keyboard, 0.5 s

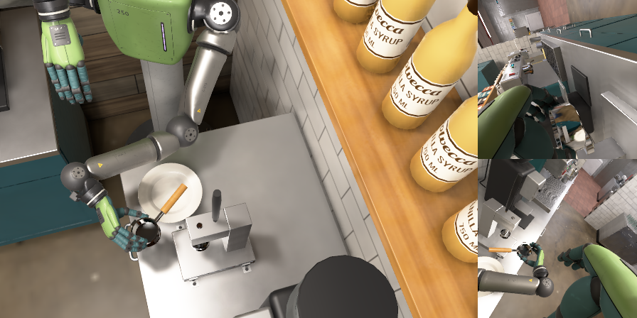R -282 896 605, 0 100 0, 26 0 -96, 96, tips 15 -12 123, 21 106 124, 4 106 125, -13 107 122, -28 104 102. L -175 1264 368, 90 44 -2, 3 -1 100, 65, tips 16 -11 125, 21 -91 126, 4 -91 126, -12 -84 122, -28 -86 109. Camera 1443, 6 91 42, 100 -7 0

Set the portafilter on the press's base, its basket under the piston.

L> d1 f24 s13 q4 j2 x15
